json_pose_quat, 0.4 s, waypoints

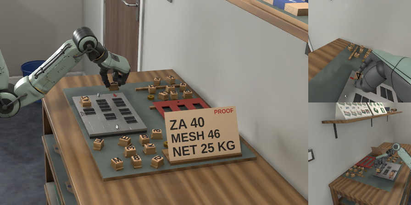R 572 -41 90, 9 33 -94, 98 -20 3, 13, tips 20 33 148, 21 77 150, 8 54 76, -14 51 67. Base. Camera -223 -1646 819, 47 78 -41, 87 -50 5
{"arm": {"position": [0.572, -0.041, 0.090], "rotation": [0.101, -0.762, -0.624, -0.144], "gripper": 0.013, "thumb": [0.020, 0.033, 0.148], "index": [0.021, 0.077, 0.150], "middle": [0.008, 0.054, 0.076], "ring": [-0.014, 0.051, 0.067]}, "base": [0.000, 0.000, 0.000]}

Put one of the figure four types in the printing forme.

{"arm": {"position": [0.475, -0.093, 0.092], "rotation": [0.109, -0.745, -0.645, -0.134], "gripper": 0.000, "thumb": [0.021, 0.044, 0.145], "index": [0.022, 0.066, 0.147]}, "base": [0.001, 0.000, 0.000]}
